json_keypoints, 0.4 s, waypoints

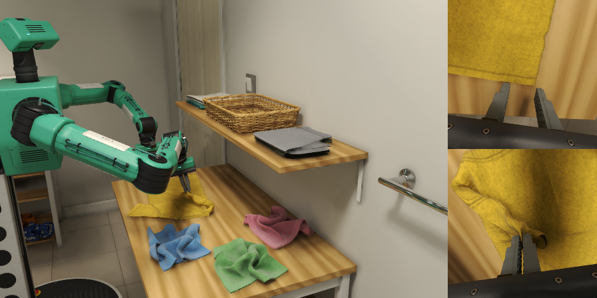R 572 -132 65, 21 -1 -98, -94 28 -21, 4. L 479 150 66, -1 0 -100, -99 12 1, 36. Base. Camera 193 -1525 679, 35 89 -30, 93 -37 -2
{"right": {"points": [547.1, -130.7, 182.4, 583.7, -135.3, 67.6, 561.1, -128.5, 62.6]}, "left": {"points": [479.8, 150.5, 185.5, 451.0, 153.2, 65.7, 506.6, 146.8, 65.3]}, "base": [0.0, 0.0, 0.000]}

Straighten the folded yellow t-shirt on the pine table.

{"right": {"points": [558.4, -177.9, 220.0, 634.4, -180.4, 126.3, 612.9, -176.7, 112.3]}, "left": {"points": [480.0, 150.5, 185.3, 451.1, 153.2, 65.5, 506.8, 146.7, 65.1]}, "base": [-0.1, 0.0, 0.000]}
